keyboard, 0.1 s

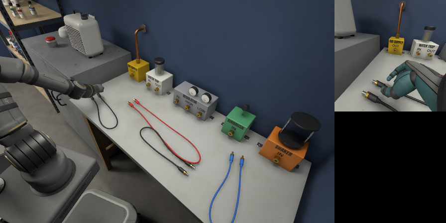R -373 596 766, -40 78 49, 77 0 63, 9, tips 13 23 104, 14 54 104, 5 36 62. Base. Camera 651, 2 69 72, 100 -3 0

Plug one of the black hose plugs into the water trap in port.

> x1 thumb -2 -9 2 index -1 10 2 middle 0 0 2
